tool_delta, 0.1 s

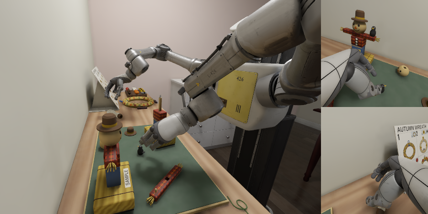R -262 218 818, -27 86 -44, -85 0 52, 50, tips 13 18 134, 26 84 136, 7 83 136, -11 43 71. L -37 271 460, -55 72 42, 61 0 80, 14, tips 15 -29 133, 17 -71 135, 7 -47 80, -11 -44 71. Base. Camera 1156, 1 31 95, 100 -3 0

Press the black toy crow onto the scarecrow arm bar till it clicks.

R500500500500500500501t500500500i500500500m500500500r500500500 L498500507500500500502t500501501i499497501m500500500r500500501 B500500500
